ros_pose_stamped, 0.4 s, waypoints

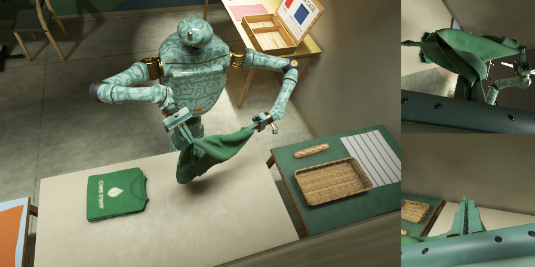R 533 -161 1510, 83 36 -43, 40 -91 0, 4. L 432 172 1290, 28 -95 -16, -4 -18 98, 3. Base. Camera 945 -298 2293, -47 20 -86, 27 96 8
right_pose: {position: {x: 0.5327, y: -0.1607, z: 1.5103}, orientation: {x: -0.827, y: -0.176, z: -0.523, w: 0.109}}
right_gripper: {position: 0.0037}
left_pose: {position: {x: 0.4319, y: 0.1721, z: 1.2899}, orientation: {x: 0.758, y: 0.076, z: 0.119, w: 0.637}}
left_gripper: {position: 0.0028}
base: {forward: 0.0000, left: 0.0000, turn_left: 0.000}

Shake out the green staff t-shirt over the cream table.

right_pose: {position: {x: 0.5337, y: -0.1827, z: 1.4845}, orientation: {x: -0.823, y: -0.191, z: -0.521, w: 0.119}}
right_gripper: {position: 0.0000}
left_pose: {position: {x: 0.4377, y: 0.1946, z: 1.3373}, orientation: {x: 0.755, y: 0.196, z: 0.040, w: 0.625}}
left_gripper: {position: 0.0030}
base: {forward: -0.0001, left: -0.0001, turn_left: 0.000}
